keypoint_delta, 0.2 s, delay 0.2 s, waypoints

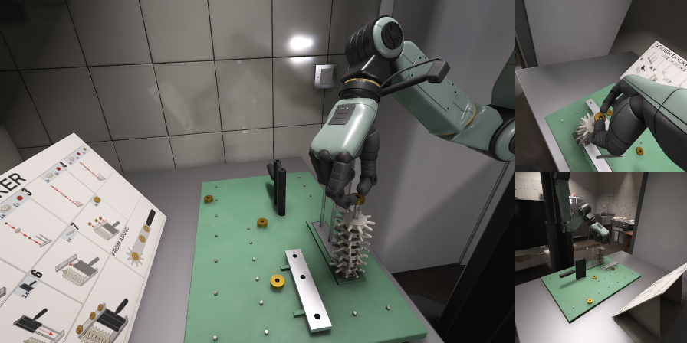R 154 235 336, 19 97 -13, -78 7 -62, 8, tips 23 37 129, 24 73 130, 8 54 76, -14 51 67. Base. Camera 422, -2 46 89, 100 4 0

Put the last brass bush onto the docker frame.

R499507501502499491514498501t501503498i501496498m500499501r500500500 B500500500
